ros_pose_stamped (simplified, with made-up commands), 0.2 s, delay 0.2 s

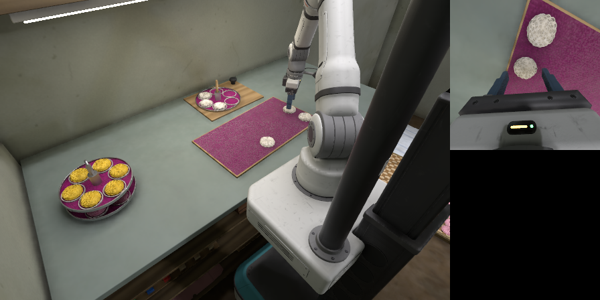R 454 -314 856, 1 -1 -100, -52 85 -1, 72. Base. Camera -183 499 1469, 61 -42 -67, -60 -80 -4
pose: {position: {x: 0.4540, y: -0.3135, z: 0.8558}, orientation: {x: -0.270, y: 0.963, z: -0.004, w: 0.002}}
gripper: {position: 0.0717}
base: {forward: 0.0000, left: 0.0000, turn_left: 0.000}

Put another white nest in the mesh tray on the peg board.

pose: {position: {x: 0.4552, y: -0.3122, z: 0.8286}, orientation: {x: -0.270, y: 0.963, z: -0.004, w: 0.001}}
gripper: {position: 0.0657}
base: {forward: 0.0001, left: 0.0000, turn_left: 0.000}
